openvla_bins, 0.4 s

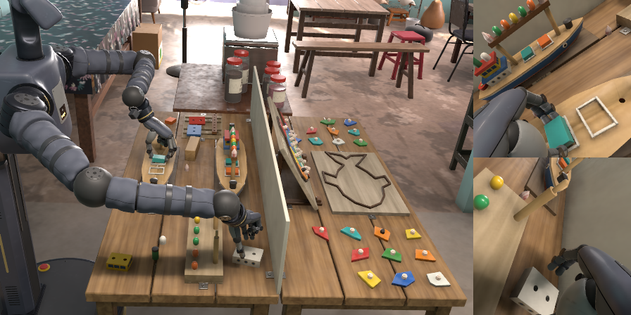R 25 241 1353, 21 89 41, 24 -46 86, 66, tips 15 6 124, 24 87 125, 6 87 125, -10 40 66, -21 39 59. L -268 -6 1692, -15 91 38, -99 -12 -10, 37, tips 15 -21 124, 24 -73 125, 6 -73 125, -10 -43 56, -22 -42 51. Camera 914, 6 -87 -48

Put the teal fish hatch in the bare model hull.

128 128 128 128 128 128 176 128 128 128 128 128 128 128 128 128 128 128 128 128 128 128 128 130 129 144 136 116 57 128 128 128 128 128 128 128 128 128 128 128 128 128 128 128
